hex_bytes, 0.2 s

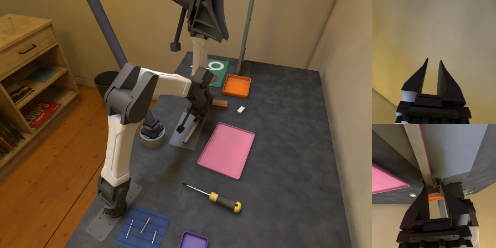R 61 664 708, 28 80 53, -88 0 47, 34. L 87 247 549, 73 20 -66, 64 16 75, 27. Camera 705, 0 71 71, 100 0 0

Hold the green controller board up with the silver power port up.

7D27687DD90280196BAF8800800800800800800A2C
